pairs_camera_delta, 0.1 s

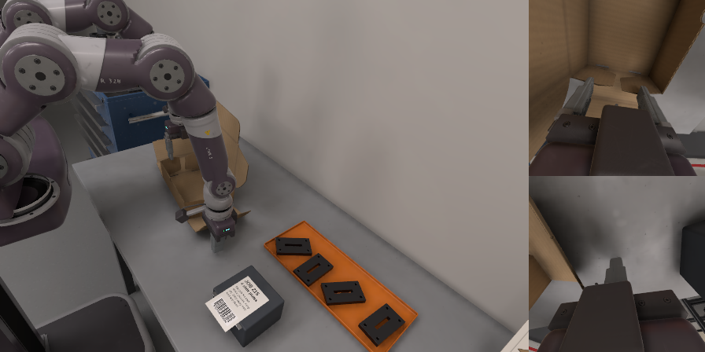R -126 189 822, -11 81 58, 51 54 -66, 0. L -285 -83 1081, -9 80 59, -84 26 -47, 80. Base. Camera 683, 9 -80 -59

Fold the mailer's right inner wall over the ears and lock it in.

R: position x=+0 y=-2 z=+1 rotation rx=+2.8 ry=-0.7 rz=+1.4 grip=+40 | L: position x=+0 y=+0 z=+0 rotation rx=-0.1 ry=-0.1 rz=+0.1 grip=-1 | base forward=+0 left=+0 turn_left=+0.0
